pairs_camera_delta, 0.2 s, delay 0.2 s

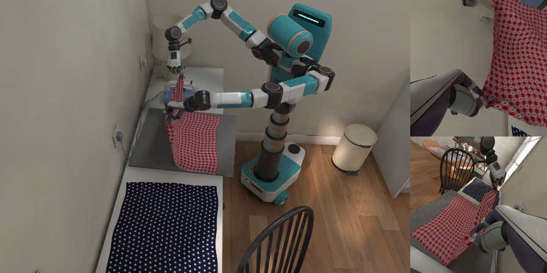R -136 -342 1728, 16 67 72, -9 74 -67, 0, tips 22 47 119, 21 61 122, 7 36 87, -9 32 82, -19 33 74. L -171 -77 1491, -51 77 38, 66 64 -39, 0, tips 22 -48 118, 21 -62 123, 7 -36 87, -9 -31 79, -19 -32 72. Camera 1309, 2 -70 -71

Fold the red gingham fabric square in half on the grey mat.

R: position x=-29 y=+32 z=+38 rotation rx=-0.3 ry=-0.4 rz=+0.4 thumb thumb_x=+0 thumb_y=+4 thumb_z=-2 index index_x=+0 index_y=-2 index_z=+0 middle middle_x=+0 middle_y=+0 middle_z=+0 ring ring_x=+0 ring_y=+0 ring_z=-1 little little_x=+0 little_y=+0 little_z=+1 | L: position x=-29 y=+32 z=+38 rotation rx=-2.2 ry=-8.7 rz=+0.8 thumb thumb_x=+1 thumb_y=-5 thumb_z=-3 index index_x=+1 index_y=+4 index_z=-1 middle middle_x=+0 middle_y=+0 middle_z=+0 ring ring_x=+0 ring_y=+0 ring_z=-1 little little_x=+1 little_y=-1 little_z=+0
